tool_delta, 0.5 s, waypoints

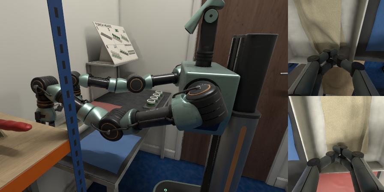R -356 431 766, -2 100 0, -94 -1 33, 0, tips 0 1 143, 12 0 145, -12 -3 144. L -405 411 564, -11 99 -9, 93 7 -35, 0, tips 0 -1 143, 12 -4 147, -12 4 144. Base. Camera 1216, 1 34 94, 100 -3 0

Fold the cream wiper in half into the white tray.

R500501500t500494503i500504502m500507502 L502518496513483502500t500477484i500525485m500518489 B500500500
